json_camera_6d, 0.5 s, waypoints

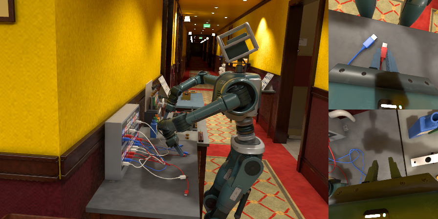R -1 69 2069, -38 90 22, 9 -20 98, 29. L 105 267 1842, 53 84 9, -14 20 -97, 15. Base. Camera 645, 4 -98 -20
{"right": {"position": [-0.001, 0.069, 2.069], "rotation": [-0.922, -0.387, 0.006, 0.090, -0.201, 0.975], "gripper": 0.029}, "left": {"position": [0.105, 0.267, 1.842], "rotation": [0.835, -0.503, -0.221, -0.139, 0.195, -0.971], "gripper": 0.015}, "base": [0.000, 0.000, 0.000]}

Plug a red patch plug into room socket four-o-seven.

{"right": {"position": [-0.001, 0.069, 2.069], "rotation": [-0.922, -0.387, 0.006, 0.091, -0.201, 0.975], "gripper": 0.029}, "left": {"position": [0.094, 0.179, 1.825], "rotation": [0.834, -0.551, 0.032, 0.174, 0.207, -0.963], "gripper": 0.000}, "base": [0.000, 0.000, 0.000]}
